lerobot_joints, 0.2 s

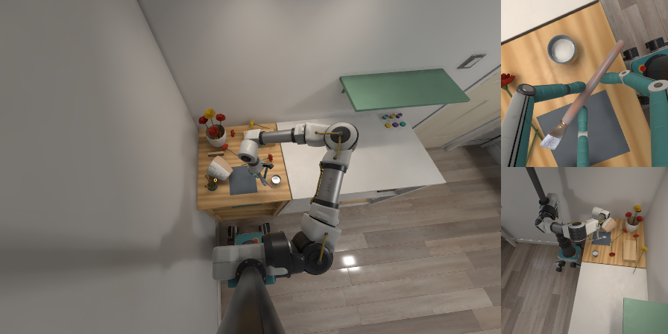R joints 117 25 -123 107 -74 82 123, 412 -111 944, -8 -30 -95, -64 75 -18, 35, tips 0 -4 198, 26 16 199, -34 16 200. Torso joints 351. Base. Camera 71 -10 1854, 42 -3 -91, -8 -100 0
{"j1.pos": 116.8, "j2.pos": 24.8, "j3.pos": -123.1, "j4.pos": 107.4, "j5.pos": -74.3, "j6.pos": 81.6, "j7.pos": 123.1, "grip.pos": 20, "thumb_x.pos": 0.0, "thumb_y.pos": -3.9, "thumb_z.pos": 197.5, "index_x.pos": 25.5, "index_y.pos": 16.2, "index_z.pos": 199.1, "middle_x.pos": -33.9, "middle_y.pos": 16.3, "middle_z.pos": 200.2, "t1.pos": 350.6, "forward.pos": 0.0, "left.pos": 0.0, "turn_left.pos": 0.0}

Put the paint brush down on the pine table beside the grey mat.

{"j1.pos": 112.7, "j2.pos": 29.1, "j3.pos": -126.1, "j4.pos": 109.1, "j5.pos": -80.3, "j6.pos": 69.4, "j7.pos": 143.6, "grip.pos": 21, "thumb_x.pos": 0.0, "thumb_y.pos": 14.4, "thumb_z.pos": 189.4, "index_x.pos": 24.2, "index_y.pos": 0.2, "index_z.pos": 196.7, "middle_x.pos": -36.0, "middle_y.pos": 5.9, "middle_z.pos": 199.1, "t1.pos": 349.8, "forward.pos": 0.0, "left.pos": 0.0, "turn_left.pos": 0.0}
